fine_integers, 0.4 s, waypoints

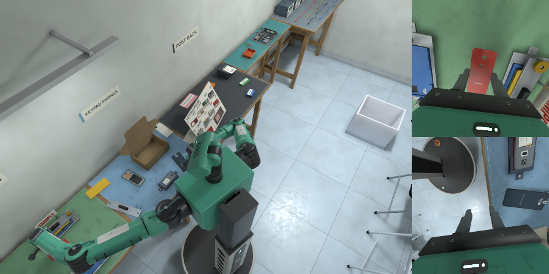R 353 -91 119, 0 -1 -100, 96 27 -1, 42. L 451 802 67, -1 0 -100, 96 27 -1, 52. Base. Camera -413 391 1622, 49 -37 -79, -62 -78 -2
35275,-9125,11892,18928,25071,-102,4151,45102,80229,6733,-18925,-24968,11,5167,0,0,0

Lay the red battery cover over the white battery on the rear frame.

35275,-9134,11896,18929,25073,-93,4151,44884,69231,9468,-25094,-18812,-66,5047,14,-13,0
